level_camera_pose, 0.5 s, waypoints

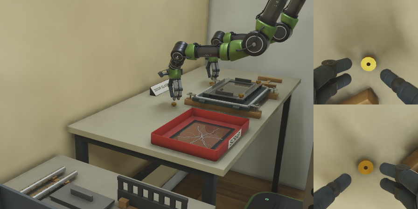R 341 523 2096, 3 100 -7, 33 -8 -94, 37, tips 0 -28 145, 12 27 146, -12 26 147. L 96 523 1683, 3 100 -6, -34 7 94, 38, tips 0 28 145, 12 -27 147, -12 -26 147. Base. Camera 578, 1 32 95, 100 -2 0
R585631774503600493533492406037t500500500i500500500m500500500 L524631671503600494466507594038t500500500i500500500m500500500 B500500500

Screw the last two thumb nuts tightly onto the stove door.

R586640774503600493533492406013t500515496i500490498m500488497 L524640672503600494466507594024t500496500i500506500m500505500
